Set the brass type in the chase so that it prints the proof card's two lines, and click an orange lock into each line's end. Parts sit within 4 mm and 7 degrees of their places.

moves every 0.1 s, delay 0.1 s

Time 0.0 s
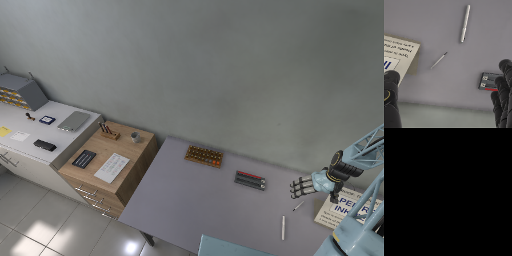C546 R651723350500600500403500525152t500408676i530590678m500590678r470590678e627546313

hold
Ri500503499r500503499
Ri500513494r500513494
Ri500520490r500520490
Ri500528483r500528483
Ri500521485r500521485
Ri500511491r500511491
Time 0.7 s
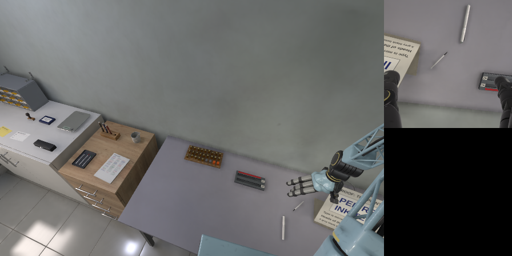C546 R651723350499600500403500525152t500407676i530619662m500590678r470619662e627546313

Ri500505496r500505496
hold
Ri500507494r500507494
R500495500t500504500m500497500
R500487500t500507500i500503497m500493500r500503497
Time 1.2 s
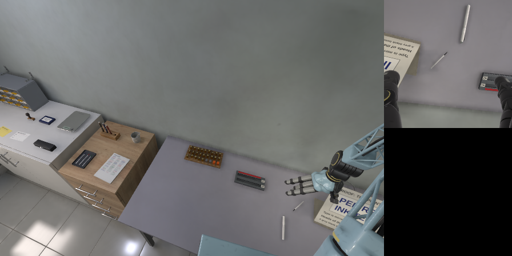C546 R651722349499600500403500525152t500408676i530624658m500589678r470624658e627546313

R499474501t500510500m500490500
R497463502t500510499m500490499
R494453505500501500500t500509499m500490499
R491447507t500508500m500490500
R485446512t500507500m500490500
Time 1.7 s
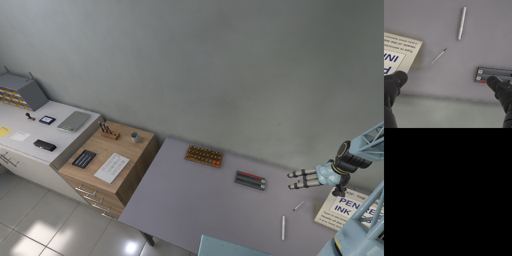C546 R649703351500600500404500526127t500423676i530625657m500573678r470625657e618533303

R479449517t500506500m500489500
R472457524t500507500m500489500
R464467530t500507500m500489500
R459479535t500508500m500489500
R456490537t500509500m500489500
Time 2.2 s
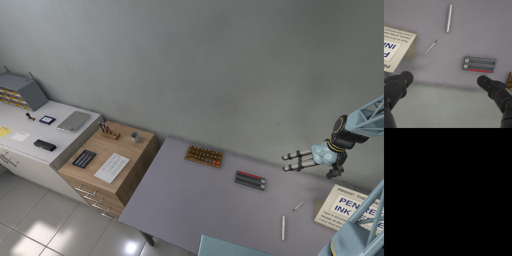C546 R634683364500600500404500526101t500432676i530625657m500556678r470625657e603523299

R455497538500501501500t500509499m500489497
R454500538t500509500m500488492e478504523
R454500538t500509500m500488488e478505523
R454499538t500509500m500490486
R454500538t500509500m500491490
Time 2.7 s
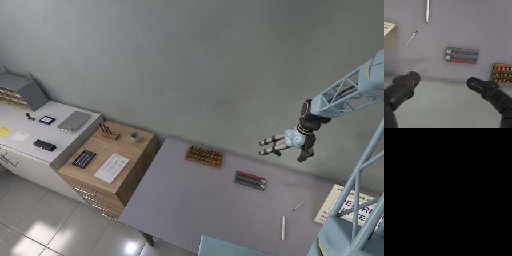C546 R611682383500600499404500527069t500445676i530625657m500537666r470625657e592525310

R455500538t500510495m500491494
R454500538t500511490m500490498
R454500538t500511486m500490500
R454500537501501500500t500510486m500494500
R455500538t500510491m500495500
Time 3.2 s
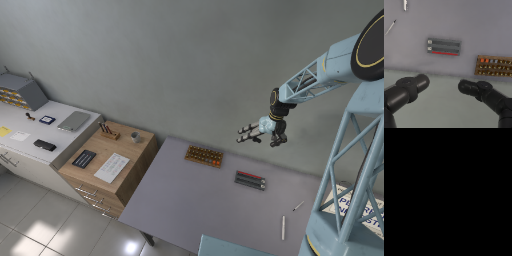C546 R587682402500600500404500528038t500462663i530625657m500523660r470625657e582530322

R455500537t500508496m500495500
R455500537t500507499m500496500
R455500537500500500500t500505500
R454500538t500505500
R454500538t500506500
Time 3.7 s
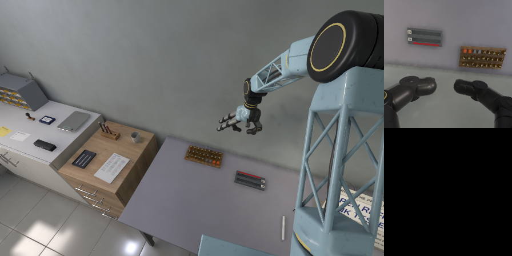C546 R564682421500600499404500529023t500472658i530625657m500519660r470625657e571538334

R455500538
R455499537t500505500
R455500537t500501499m500497499
R455500537501501500500t500505497i500495504m500490495r500495504
R455500537t500502500i500501500m500501500r500501500
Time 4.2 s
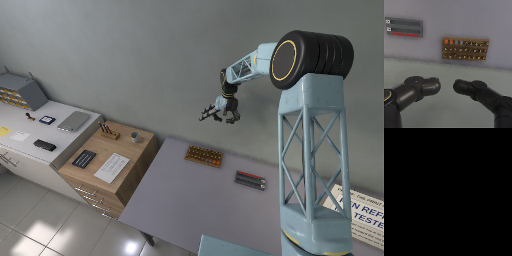C546 R541682440500600499404500529014t500477657i530624658m500515659r470624658e560550345

R459500533t500502501i500501499r500501499
R465500528
R475500521m500502501
R483500515
R491500509
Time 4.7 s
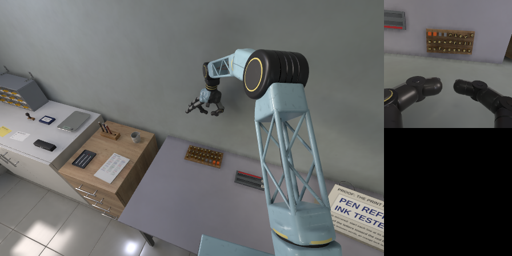C546 R525682454500600499404501530016t500479658i530624657m500518660r470624657e551561353

hold
R499499500
hold
hold
R500501500
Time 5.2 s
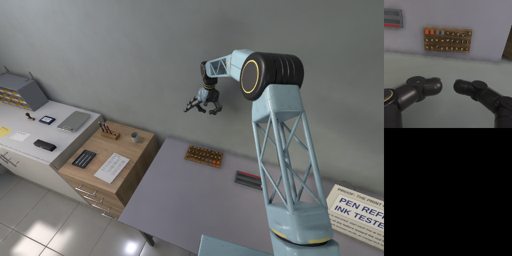C546 R524682455500600500404500529016t500479658i530624657m500518660r470624657e550562354

R501503500
R501507500e497506499
R500512500e497512499
R499517500e498518499
R500520500e500520500
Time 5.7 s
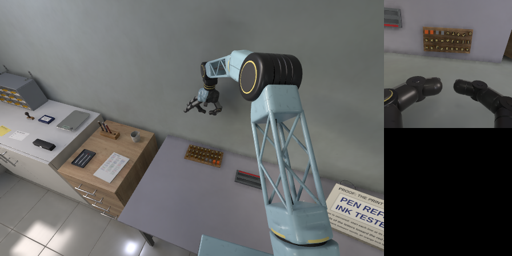C546 R524682455500600500404500529016t500479658i530624657m500518660r470624657e549562354

R501525499e500522501
R501525499e500522501
R500524500e500522500
R500521500e500521500
R500519500e500520500
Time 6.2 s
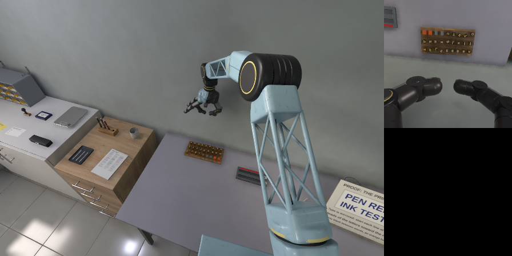C546 R524684455500600500404500529016t500479658i530624657m500518660r470624657e549563354

R500518500e500519499
R500520500e500521500
R500523500e500522500
R500522500e500521500
R500520500e500520500
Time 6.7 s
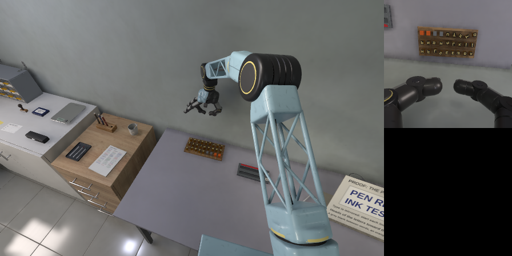C546 R524684455500600500404500529016t500479658i530624657m500518660r470624657e549563354

R500517499e501519499
R501520500e501521499
R501522500e500522500
R500523500e500522500
R500520500e500520499
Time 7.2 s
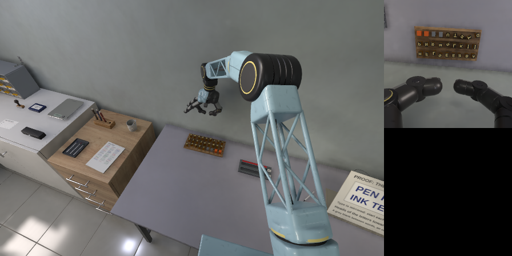C546 R524684455500600500404500529016t500479658i530624657m500518660r470624657e549563354

R500521500e500521500
R500520500e500520500
R500519500e500519499
R500518500e500519499
R501519499e500520499
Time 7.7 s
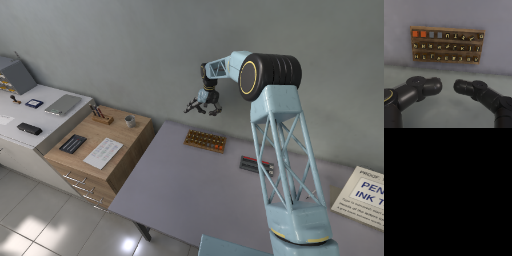C546 R524684455500600500404500529016t500479658i530624657m500518660r470624657e549563354

R500522500e500522500
R500522500e500522500
R500522500e500522500
R500521500e500521499
R500519500e500520499
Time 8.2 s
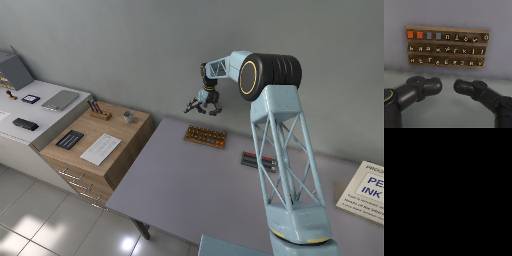C546 R524684455500600500404500529016t500479658i530624657m500518660r470624657e549563354

R500515500e500518498
R500509499e501513498
R500504499e501506499
Re500501500
R501501500
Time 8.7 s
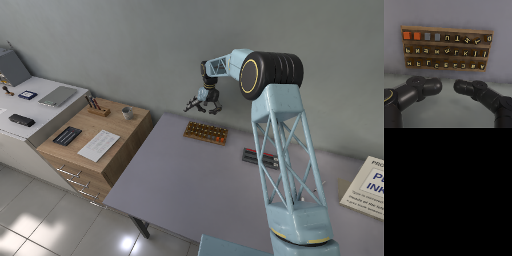C546 R524682455500600500404500529016t500479658i530624657m500518660r470624657e549562353

hold
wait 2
Rt500497500m500503500
R500501500500498500500t500494500m500506500
R500502500500496500500t500491500m500509500
R500503499500494500500t500489500m500511500
